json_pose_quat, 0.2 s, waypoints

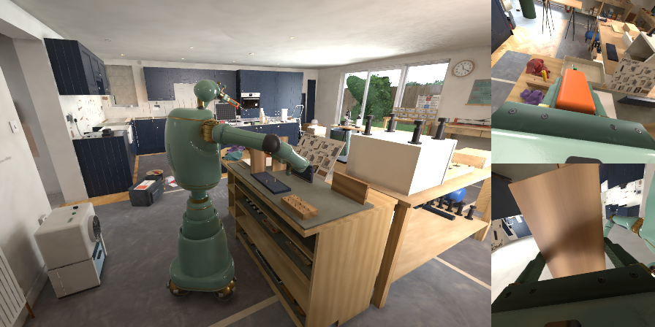R 492 -215 1065, 3 100 0, -100 3 1, 104. L 472 490 1355, 87 0 -49, -2 -100 -2, 42. Base. Camera -239 -1254 1431, 40 86 -32, 90 -43 -1
{"right": {"position": [0.492, -0.215, 1.065], "rotation": [0.507, -0.489, 0.510, 0.494], "gripper": 0.104}, "left": {"position": [0.472, 0.490, 1.355], "rotation": [0.006, -0.864, 0.014, -0.503], "gripper": 0.042}, "base": [0.000, 0.000, 0.000]}

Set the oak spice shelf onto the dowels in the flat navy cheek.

{"right": {"position": [0.489, -0.215, 1.068], "rotation": [0.509, -0.489, 0.508, 0.494], "gripper": 0.093}, "left": {"position": [0.468, 0.490, 1.358], "rotation": [0.006, -0.863, 0.014, -0.506], "gripper": 0.032}, "base": [-0.027, -0.002, -0.002]}
